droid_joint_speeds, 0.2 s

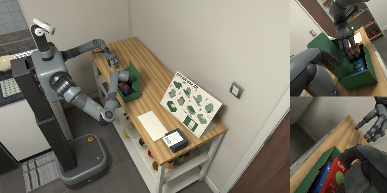R joints 30 44 -42 118 65 -64 -35, 505 -41 969, 22 1 -98, 1 100 2, 86, tips 16 -2 123, 28 99 124, 6 100 124, -17 94 121. L joints 10 44 -6 116 89 -70 -43, 514 168 1019, 11 -33 -94, -30 89 -34, 83, tips 17 3 124, 28 -96 124, 6 -96 125, -13 -40 66. Torso joints 744. Base. Camera 48 -1223 2113, 34 62 -71, 87 -49 0

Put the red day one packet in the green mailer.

[0.12, -0.15, -0.09, -0.12, -0.08, 0.00, 0.07, 0.26, 0.000, 0.000, 0.000, 0.000, 0.000, 0.000, 0.000, 0.000, 0.000, 0.000, 0.000, 0.000, 0.00, 0.00, -0.01, 0.03, -0.02, 0.01, 0.02, 0.13, 0.000, 0.000, 0.000, 0.000, 0.000, 0.000, 0.000, 0.000, 0.000, 0.000, 0.000, 0.000, 0.000, 0.000, 0.000, 0.00]
